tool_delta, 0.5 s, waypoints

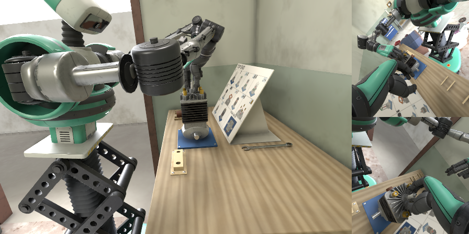R 54 137 776, 0 100 1, -50 -1 87, 19, tips 15 30 124, 24 64 125, 6 64 125, -10 40 66, -21 39 59. L 77 65 1024, 0 100 0, 34 0 94, 20, tips 15 -30 124, 24 -65 126, 7 -64 125, -10 -40 66, -21 -39 59. Base. Camera 347, -3 30 95, 100 9 0

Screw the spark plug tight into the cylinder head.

R500500499500499511481t502521493i499489497m500491496r500500496l501500497 L500500500500500500501t500500501i501500500m500500500r500500499l500500499 B500500500
